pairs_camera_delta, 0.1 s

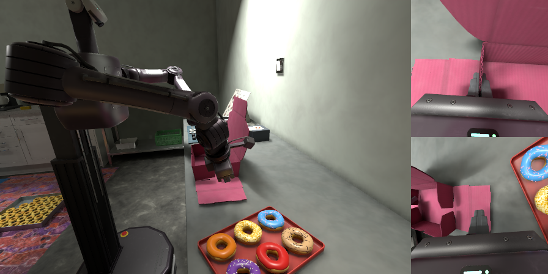R 68 132 628, 24 68 69, 16 67 -72, 0. L 66 68 1056, 59 76 26, 5 29 -96, 3. Base. Camera 431, -6 -95 -31

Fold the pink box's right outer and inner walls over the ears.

R: position x=-1 y=+19 z=-2 rotation rx=+0.6 ry=+0.5 rz=+0.1 | L: position x=-3 y=+11 z=+5 rotation rx=-5.1 ry=+1.1 rz=-2.4 grip=-3 | base forward=+0 left=+0 turn_left=+0.0
